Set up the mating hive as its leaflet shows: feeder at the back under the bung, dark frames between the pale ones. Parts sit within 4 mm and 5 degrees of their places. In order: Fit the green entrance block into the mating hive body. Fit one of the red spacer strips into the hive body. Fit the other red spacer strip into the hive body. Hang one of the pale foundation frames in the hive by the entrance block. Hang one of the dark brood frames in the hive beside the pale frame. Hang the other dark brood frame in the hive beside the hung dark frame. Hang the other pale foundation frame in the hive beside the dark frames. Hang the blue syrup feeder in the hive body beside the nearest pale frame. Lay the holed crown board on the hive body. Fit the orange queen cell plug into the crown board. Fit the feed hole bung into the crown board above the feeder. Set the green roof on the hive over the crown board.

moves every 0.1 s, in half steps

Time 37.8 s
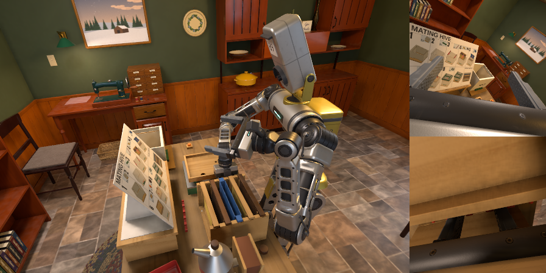C530 R518697457503598481598500518047e529646539 L503583398415507552545461580110e560650362

R483406520
R474404532
R467406546
R461414558e489446545
R461424568
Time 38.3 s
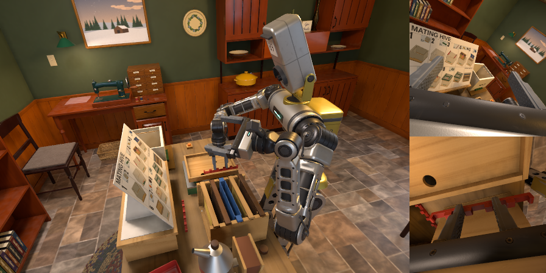C530 R511671468503598481598500518047e525633547 L503583398415507552545461580110e560650362

R459432577
R462442584
R466448592
R472454597
R476460599
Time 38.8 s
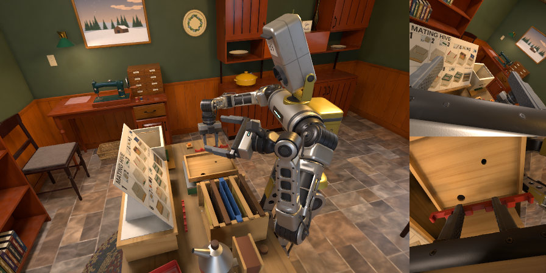C530 R501655491503598481598500518047e530623563 L503583398415507552545461580110e560650362

R482468605
R489476607
R497488608
R504498604
R506512580
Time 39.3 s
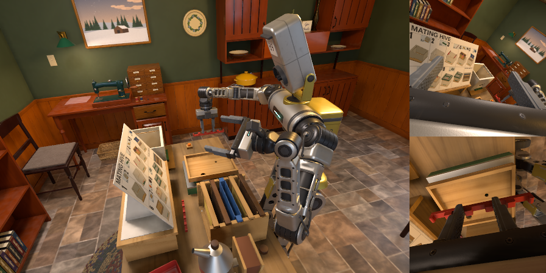C530 R499650520503598481598500518047e545617580 L503583398415507552545461580110e560650362

R507520550
R504514522
R502506506
hold
R500500500
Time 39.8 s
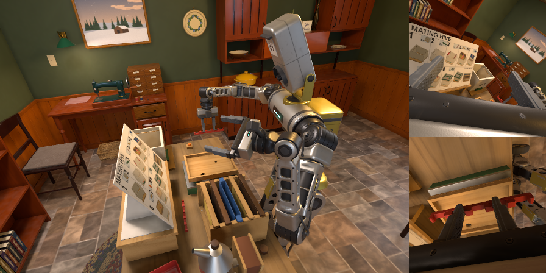C530 R500653527503598482598500518047e551616584 L503583398415507552545461580110e560650362

hold
B499500503
B499500509
B500500515
B500500521
R499500498 B500500528
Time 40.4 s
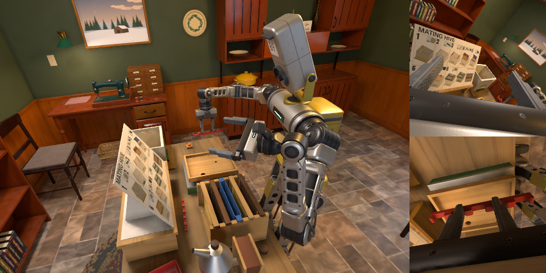C530 R498653523504598482597500522047e546616581 L506583394413507548542461582110e565650360

L502500499 B500500534
B500500539
R499500498 B500500545
B500500550
B500500555
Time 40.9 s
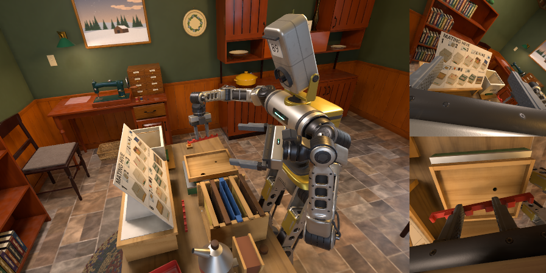C530 R490653505507598483593500537047e528616571 L519583380406507534529461587110e582650356

L502500499 B500500560
B500500564
B500500568
B500500572
B500500575
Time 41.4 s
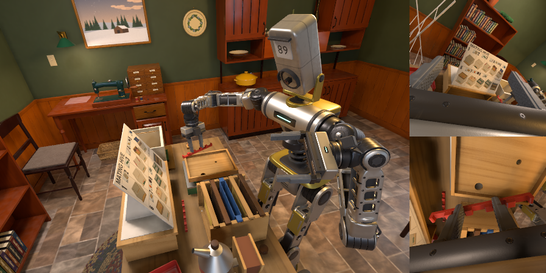C530 R483653476511598485581500559047e504616549 L543583362401507510506461592110e609650354

B500500577
B500500580
B500500582
R502500499 B500500583
B500500584
